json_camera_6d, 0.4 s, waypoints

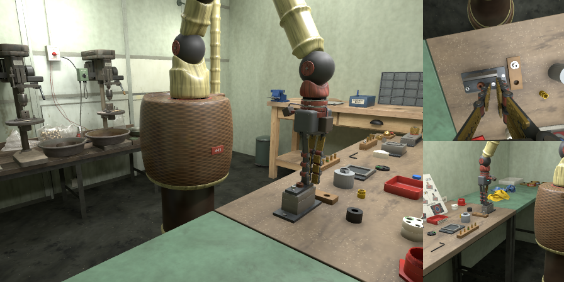R 258 94 747, 1 97 22, 80 -14 59, 14. Base. Camera 1174, -1 -97 -23
{"arm": {"position": [0.258, 0.094, 0.747], "rotation": [-0.603, -0.175, 0.778, 0.798, -0.141, 0.586], "gripper": 0.014}, "base": [0.000, 0.000, 0.000]}

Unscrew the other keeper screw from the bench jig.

{"arm": {"position": [0.258, 0.094, 0.747], "rotation": [-0.547, -0.186, 0.816, 0.837, -0.126, 0.532], "gripper": 0.007}, "base": [0.001, 0.000, 0.000]}
